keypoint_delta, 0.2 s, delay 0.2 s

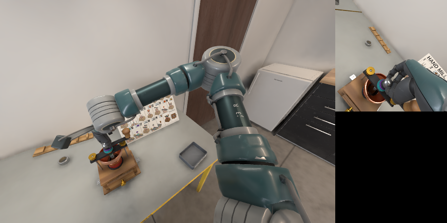R -240 368 272, 1 100 1, -78 1 63, 4, tips 15 35 123, 24 66 126, 5 42 114, -10 41 58, -21 40 52. Base. Camera 586, 0 61 79, 100 0 0

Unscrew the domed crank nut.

R498500500495499506497499493t502516495i499487497m501510507r499501498l500501499 B500500500
